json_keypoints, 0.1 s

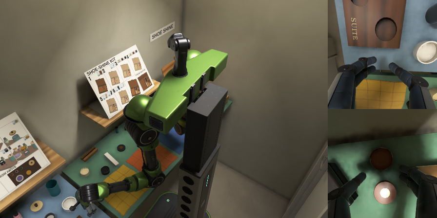R 512 -307 875, 34 -4 -94, -10 -100 0, 73, tips 0 -45 145, 12 45 146, -12 45 146. L 276 477 941, 0 5 -100, 99 -12 -1, 27, tips 0 23 145, 12 -21 146, -12 -22 147. Base. Camera -427 843 2240, 41 -64 -66, -84 -54 0
{"right": {"points": [470.5, -302.1, 987.2, 516.4, -260.2, 874.5, 507.1, -352.9, 874.8], "thumb": [0.0, -45.4, 145.4], "index": [11.5, 44.9, 146.4], "middle": [-11.5, 44.9, 146.4]}, "left": {"points": [275.9, 471.1, 1060.7, 299.4, 473.8, 940.6, 252.4, 479.5, 940.9], "thumb": [0.0, 22.9, 145.3], "index": [11.5, -21.2, 146.0], "middle": [-11.5, -21.9, 146.6]}, "base": [0.0, 0.0, 0.000]}

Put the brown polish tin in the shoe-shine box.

{"right": {"points": [508.2, -306.5, 982.9, 544.6, -265.9, 867.5, 537.1, -352.7, 867.5], "thumb": [0.0, -41.3, 145.4], "index": [11.5, 41.1, 146.4], "middle": [-11.5, 41.1, 146.4]}, "left": {"points": [276.0, 470.9, 1060.8, 299.4, 473.5, 940.8, 252.4, 479.3, 941.1], "thumb": [0.0, 22.5, 145.2], "index": [11.5, -21.3, 146.0], "middle": [-11.5, -21.2, 146.5]}}
